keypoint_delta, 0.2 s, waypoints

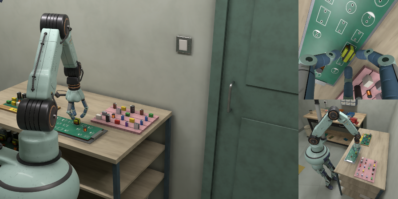R -368 852 1741, 0 100 0, 48 0 88, 36, tips 0 -26 146, 22 13 146, -22 13 146. Base. Camera 918, 0 40 92, 100 -1 0

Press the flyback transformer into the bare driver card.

R500498500497500496501500504t500500500i500500500m500500500
